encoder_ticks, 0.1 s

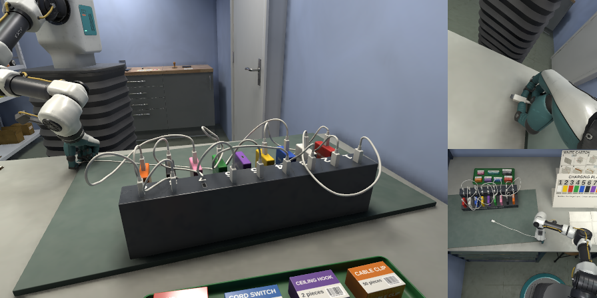R joints -7 57 87 90 -97 -100, 238 -462 -2, -17 -5 -99, -17 98 -2, 0, tips 18 35 105, 18 57 108, 7 44 65, -10 41 58, -21 40 53. Torso joints 423. Base. Camera 781 -1106 347, -14 91 -39, 99 14 -2
1963,2692,3034,3072,941,909,0,18,35,105,18,57,108,7,44,65,-10,41,58,-21,40,53,423,0,0,2048

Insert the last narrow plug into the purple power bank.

1958,2701,3040,3081,945,913,0,18,41,103,20,50,104,7,44,64,-10,41,56,-21,40,52,423,0,0,2048
